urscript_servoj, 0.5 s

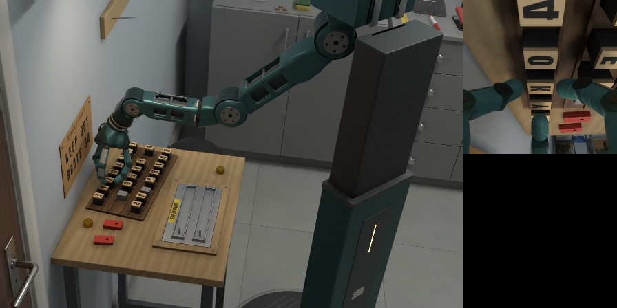R joints -49 39 55 -3 -61 -131, 417 473 50, -28 34 -90, -96 -19 23, 38, tips 0 -27 153, 24 14 153, -24 14 153. Torso joints 746. Base. Camera -946 1174 1239, 62 -53 -58, -61 -79 7
servoj([-0.8500, 0.6814, 0.9680, -0.0512, -1.0617, -2.2921])
rq_move(189)
set_thumb([0.000, -0.027, 0.153])
set_index([0.024, 0.014, 0.153])
set_middle([-0.024, 0.014, 0.153])
set_torso([0.746])
set_base([0.000, 0.000, 0.0000])

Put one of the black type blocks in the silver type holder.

servoj([-0.8509, 0.6813, 0.9471, -0.0570, -1.0408, -2.2877])
rq_move(221)
set_thumb([0.000, -0.018, 0.151])
set_index([0.013, 0.008, 0.150])
set_middle([-0.013, 0.007, 0.150])
set_base([0.000, 0.000, -0.0002])
